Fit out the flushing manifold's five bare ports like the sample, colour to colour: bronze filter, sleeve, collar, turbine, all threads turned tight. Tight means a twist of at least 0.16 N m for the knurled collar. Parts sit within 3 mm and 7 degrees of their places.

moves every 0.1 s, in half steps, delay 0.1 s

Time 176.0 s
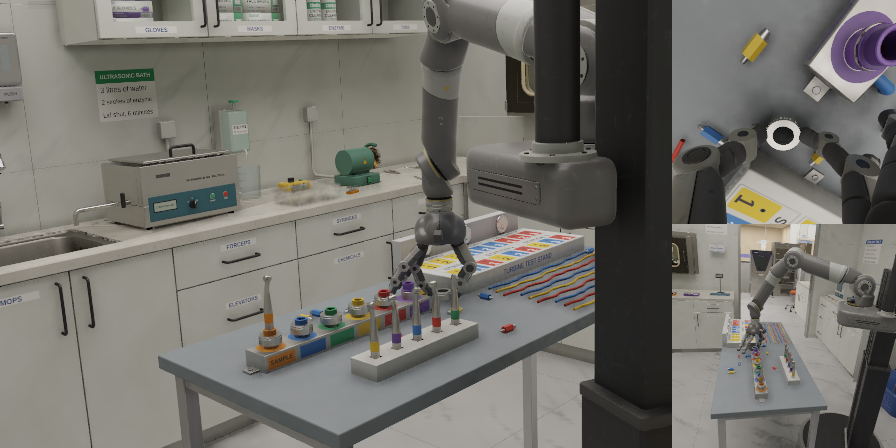C511 R552616666500600500403500523035t500469675i530608668m500527677r470606672e556470604

R476426478500492500500t500515496i500493504m500477492r500502498e484436467
R454430458500488500500i500493504e471436457
R438448441500484500500i500494503
R430464436500482500500i500495503
R434478440499484497500i500495503m500478493
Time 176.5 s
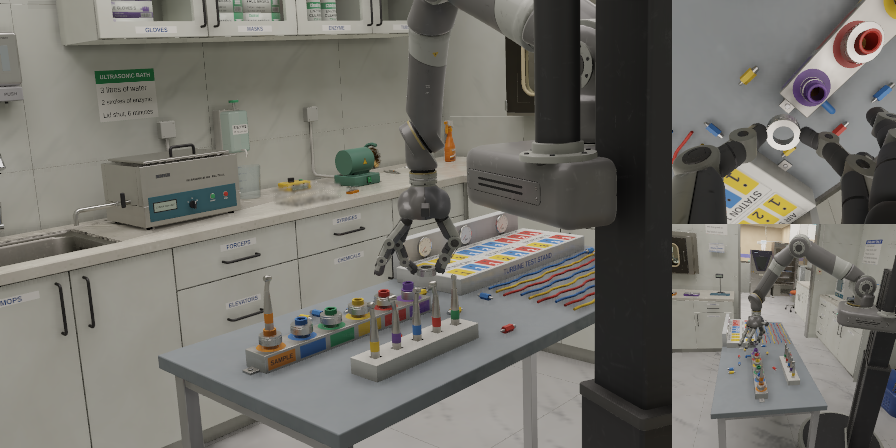C511 R539600654499600501401499510035t500469675i530599674m500527677r470602674e549454592

R452494457498486499500
R471506475498490499500
R489508490t500513496i500498501m500479493
hold
Rt500512497m500480494
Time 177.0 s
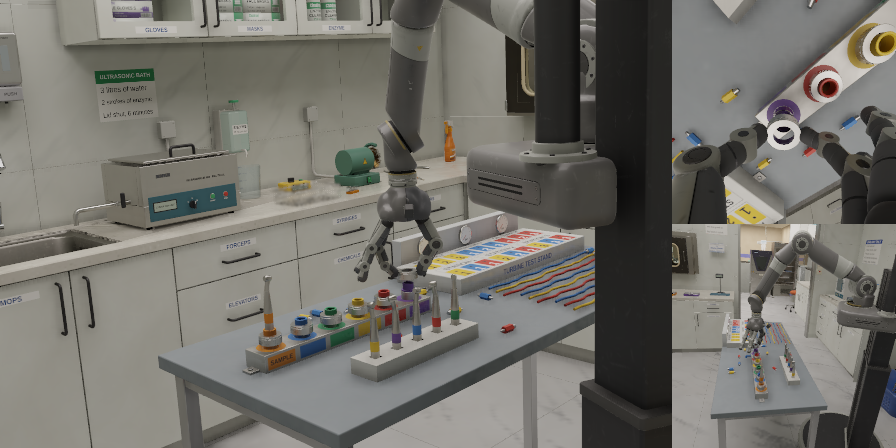C511 R532600647500600500400500503035t500469675i530595676m500528678r470602674e545452589

Rm500481494
Rt500511497
R500508500
R501516498m500482494
R502522501
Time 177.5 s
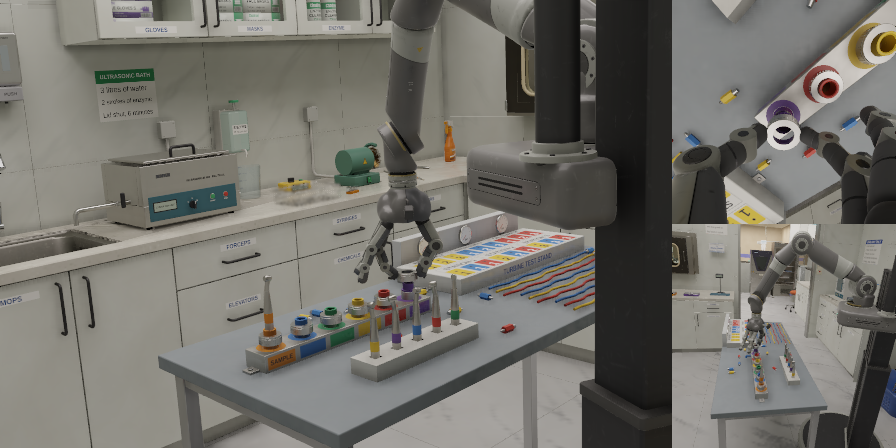C511 R532602647500600500400500503035t500469675i530595676m500528678r470602674e545454590

R502522501
R500522500
R500520500
R500516500
R500510500502506501500
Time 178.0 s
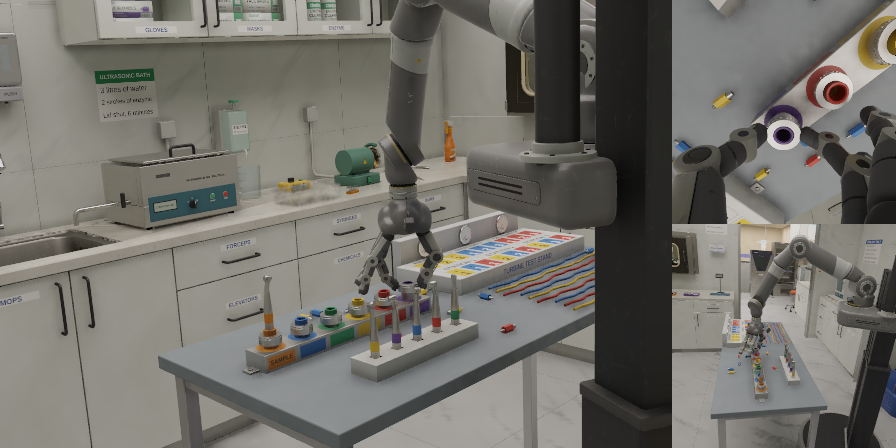C511 R532608647500600500400500503035t500469675i530595676m500528678r470602674e544458592

R500504500502544501500
R500500500500578500500e466510481
R500502500500558500500
R500502500500520500500
hold
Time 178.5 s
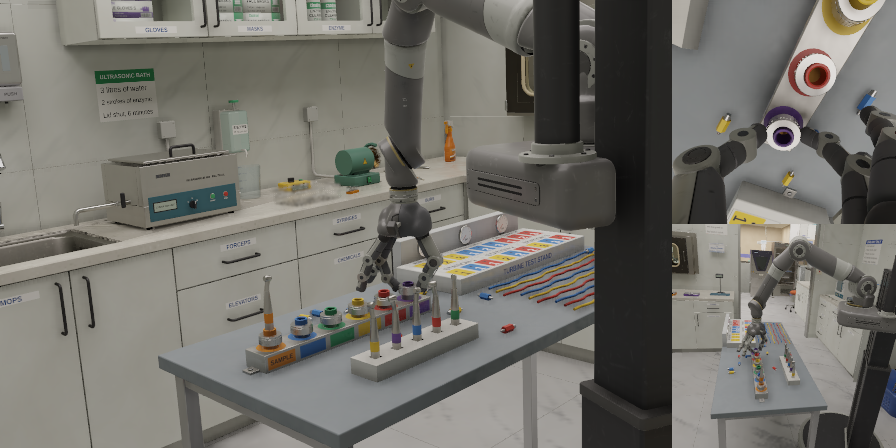C511 R532608647500600500409500542035t500469675i530595676m500527677r470602674e540459589

Rt500513496m500481494
R500502500500502500500t500510498m500485496r500505497
R500502500500510500500t500503499m500495499r500502499
R500502500500516500500t500499500m500501500r500501500
R500502500500518500500t500498500m500502500
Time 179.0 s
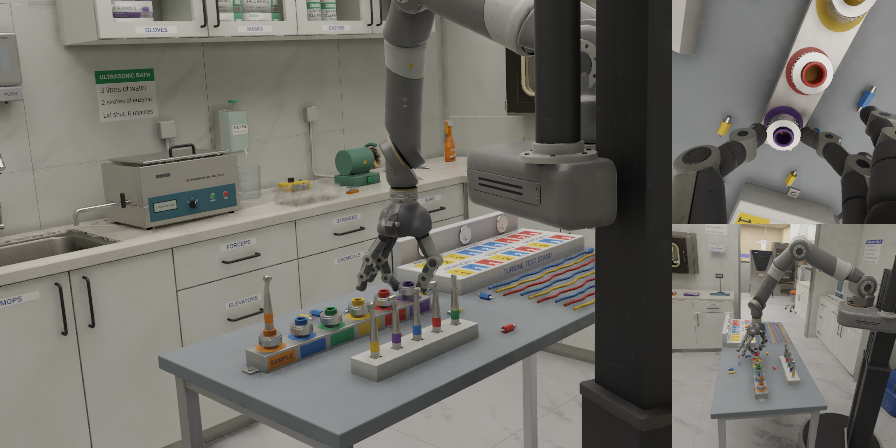C511 R532608647500600500412500548037t500468676i530595676m500528678r470603673e539459589

R498504499500516500500t500497500m500503500
R482506491500510500500t500496500m500504500r500498501
R463506484t500487500i500515492m500513500r500511493
R445504493t500477499i500517491m500520500r500517489
R437500509t500476499i500520488m500518500
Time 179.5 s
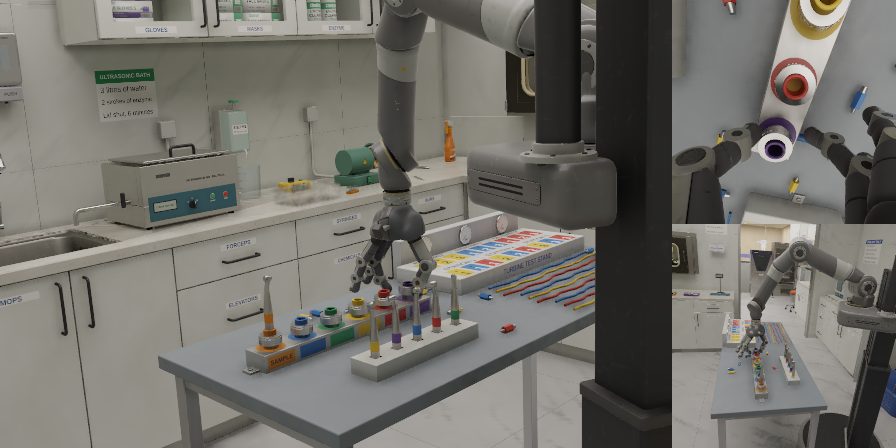C511 R524610645500600500416500555062t500456676i530605671m500540678r470611669e534462587

R444500526t500483499i500516489r500511492
R452500538t500493500i500513490r500509492
R470500549500500500500t500500501r500508493e490538509
R488498557t500505501i500504496e497536514
R515500559t500506500i500502498e513528524
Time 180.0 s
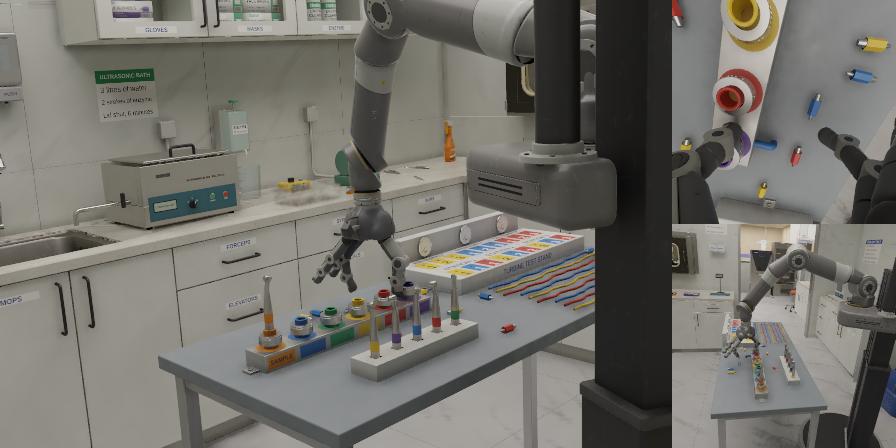C511 R512610654500600499417501556086t500442676i530623658m500551678r470623658e529471587

R537502552t500503500r500501499
R550502531i500501499
R553502511
R552502491
R547502475t500494500
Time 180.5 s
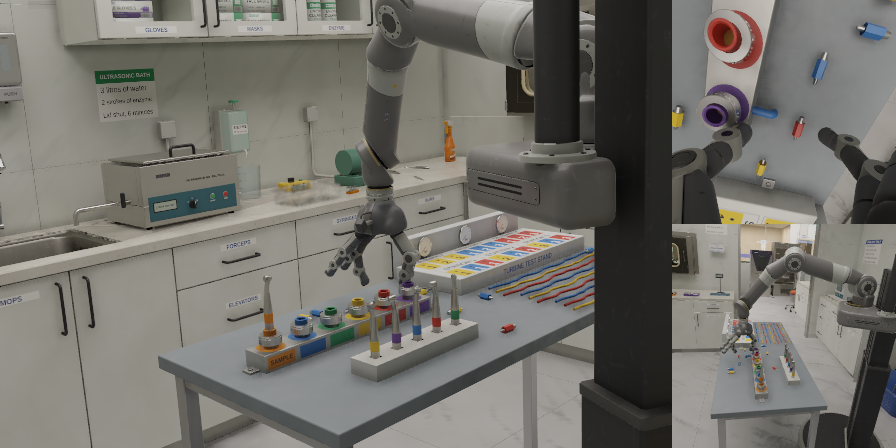C511 R523610662500600500416500555078t500450676i530624657m500551678r470624657e535471592

R532502458t500493500
R515500448t500493500
R494500447t500495500
R477500451
R466500464
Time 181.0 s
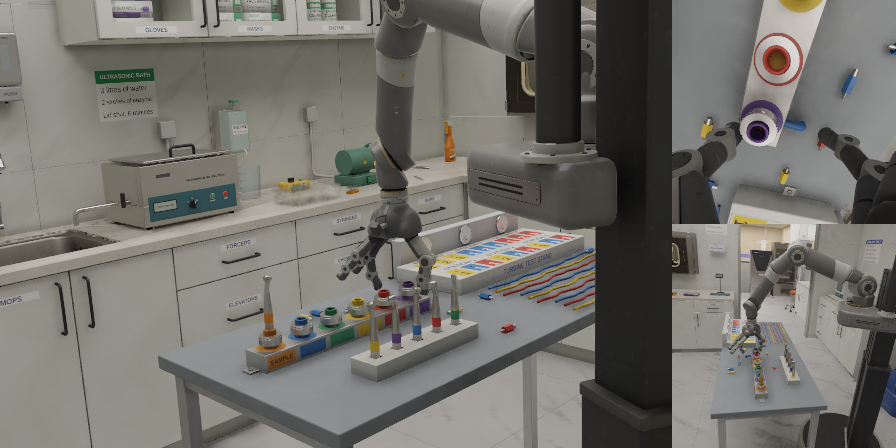C511 R526610650500600500416500555088t500440676i530624657m500551678r470624657e535464589

R456500480t500503500
R456500499t500504500
R458500517t500506500e477524492
R469500533t500507501e487530502
R479500546t500507501e498532512
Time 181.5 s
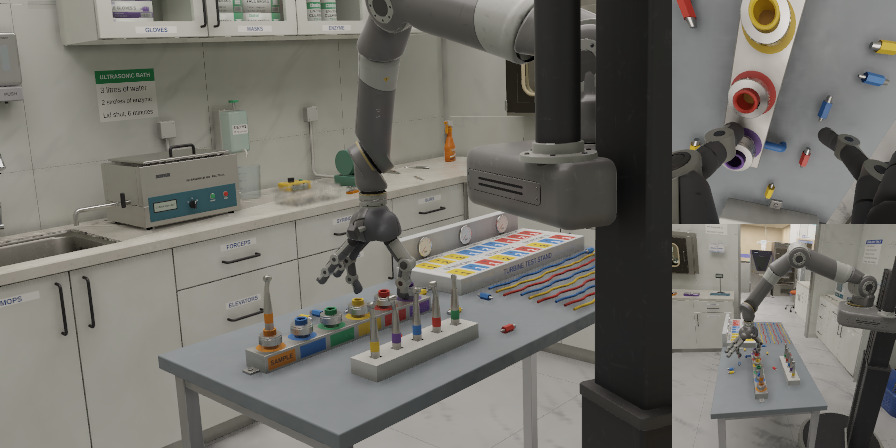C511 R514610650500600500417500555086t500442676i530624657m500551678r470624657e529468585

R502500552t500506500e510528520
R521500552t500504500
R536502541
R545502527t500499500
R551502506t500496500
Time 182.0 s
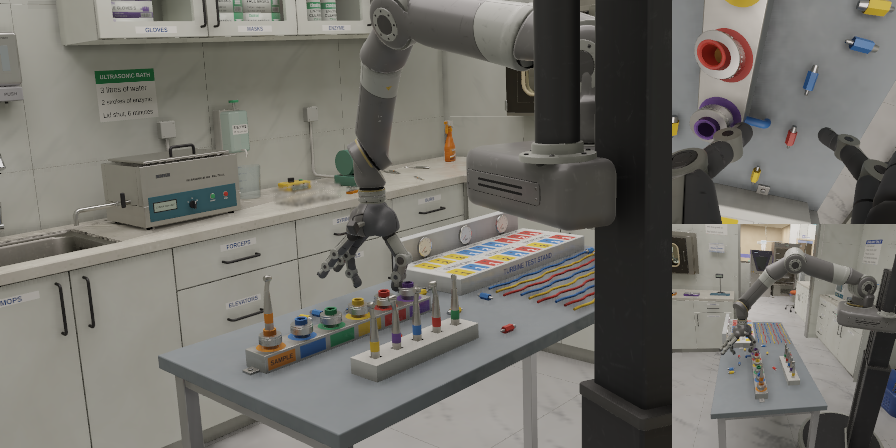C511 R518610662500600500417500555077t500451676i530624657m500551678r470624657e533474591

R551502489t500495500
R543502471t500493500
R531500456t500492500
R513500445t500492500
R500502442
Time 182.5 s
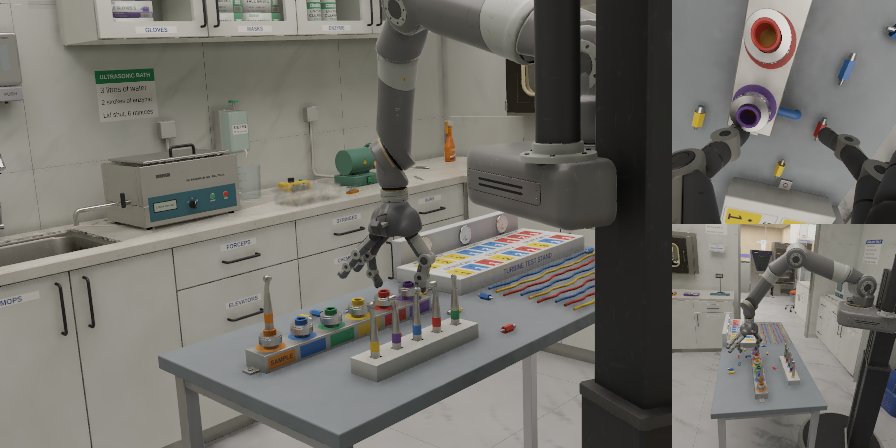C511 R528610655500600500416500554084t500444676i530624657m500551678r470624657e537466591

R496500464
R500500487t500501500
Rt500503500
R504500501
Rt500503500
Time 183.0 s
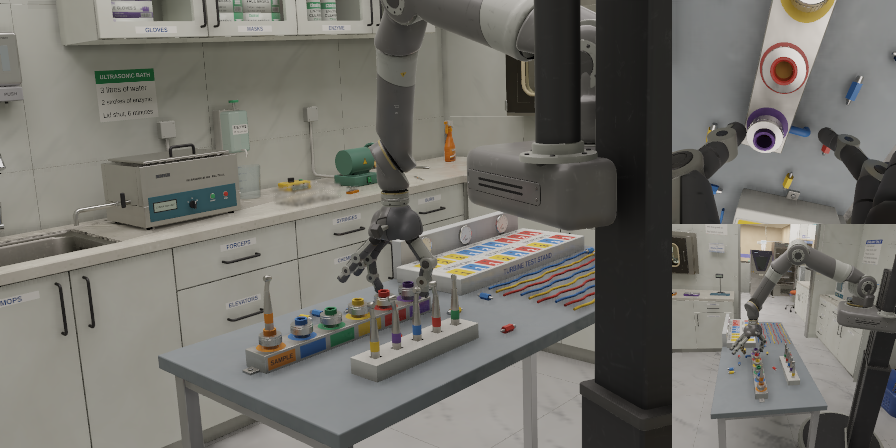C511 R528610650500600500416500555084t500444676i530624657m500551678r470624657e536464589

hold
R489500496
R469500487e478502484
R452500485e471506479
R446500495t500503500e471514481
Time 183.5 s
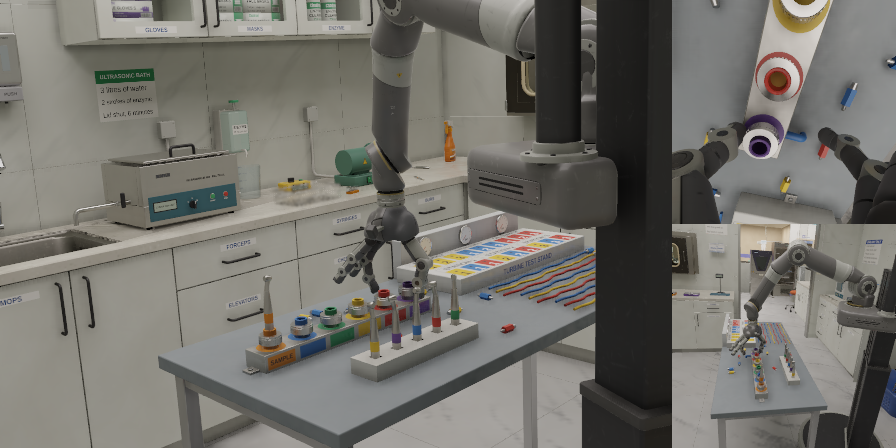C511 R522610648500600500416500555086t500442676i530624657m500551678r470624657e533464587

R452500515t500505500
R461500533t500506500
R477498547t500507500
R496500552
R517500553
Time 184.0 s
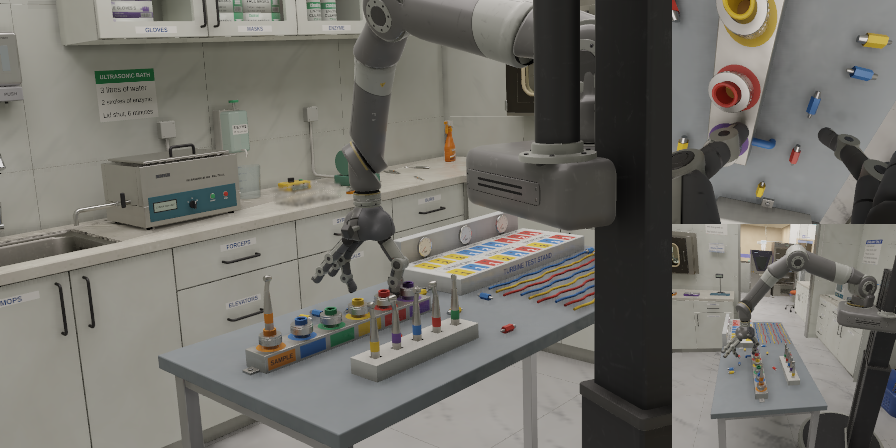C511 R513610656500600500417501556079t500449676i530624657m500551678r470624657e530472587

R532502541
R544502526t500498500
R550502510t500496500
R550502491t500495500
R544502471t500494500
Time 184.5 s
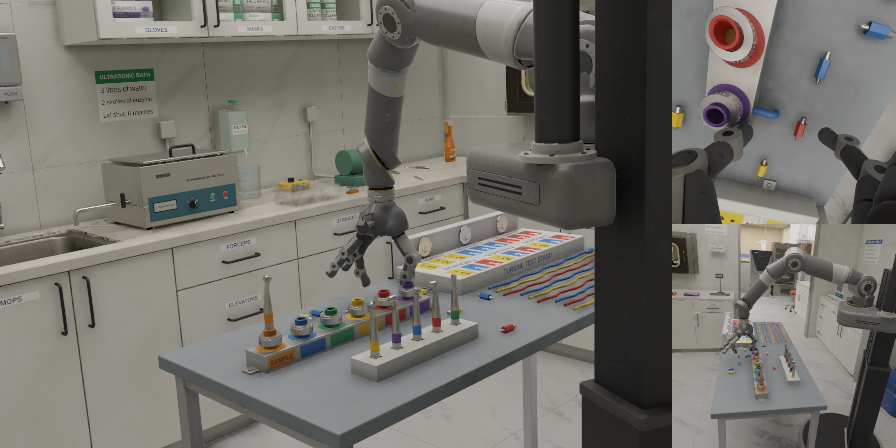C511 R524610662500600500416500555077t500451676i530624657m500551678r470624657e536472592

R530500458t500493500
R511500446t500493500
R488502445
R470502453
R458500468e471498475
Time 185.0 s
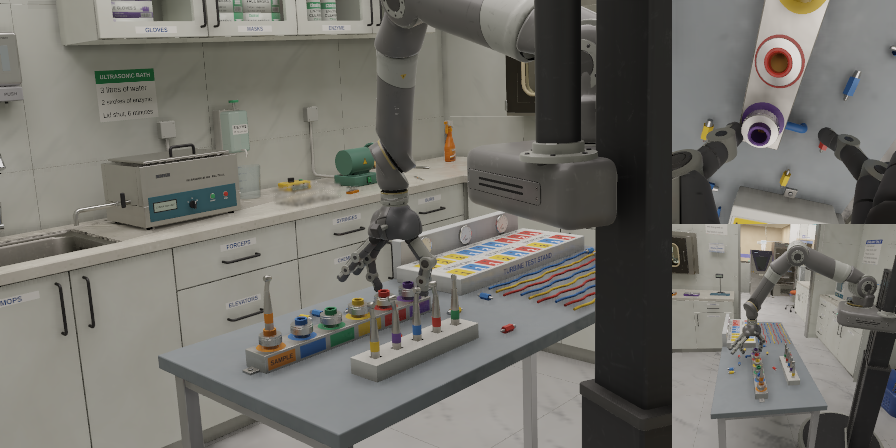C511 R525611650500600500416500555087t500441676i530624657m500551678r470624657e535464589

R452500485t500503500e470508478
R452500504t500505500e475518487
R458500523t500507501
R463500542t500508501
R473500556t500509501
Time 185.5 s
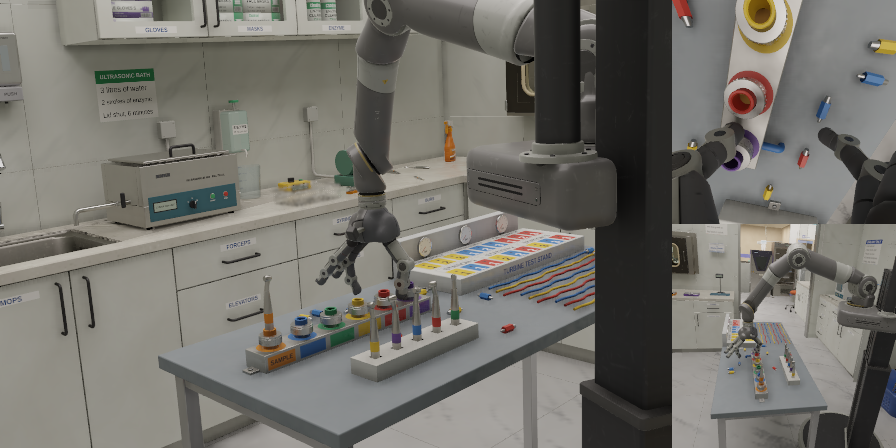C511 R513611652500600500417500556085t500444676i530624657m500552678r470624657e529470586

R485500531t500505500
R496500477t500502499
R510498444t500499499
R535498445t500498500
R555500467t500498500
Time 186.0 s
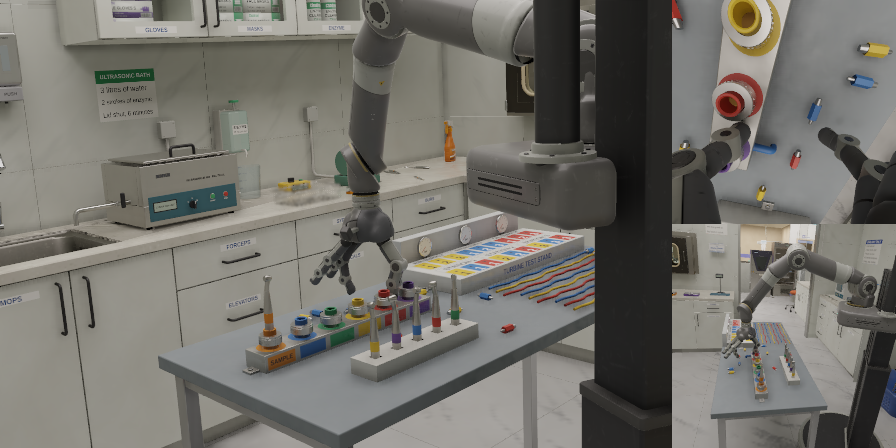C511 R515611647500600500416500555081t500448676i530624657m500552678r470624657e529466585

R564500493
R551500506e521490514
R524500504
hold
hold
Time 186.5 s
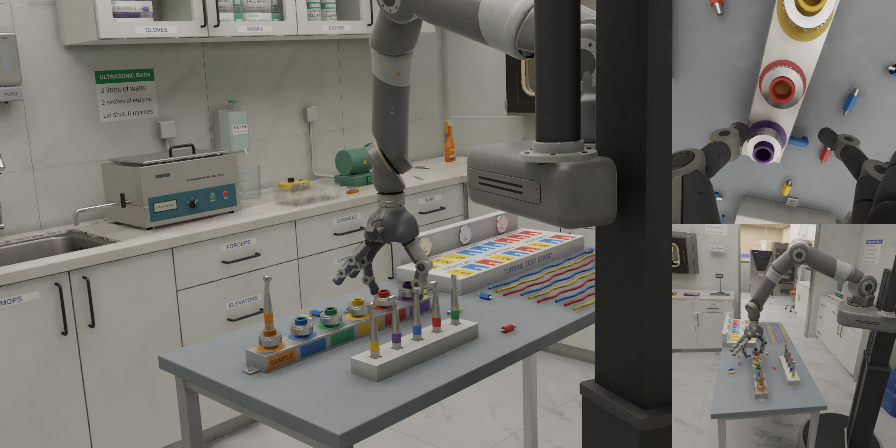C511 R525611646500600500416500555082t500446676i530624657m500552678r470624657e534463587

hold
R516498497500490500500t500508500m500491500
R529498496500482500500t500512500m500488500
R530498500500480500500t500512500m500488500
R524500504500478500500t500512500m500488500
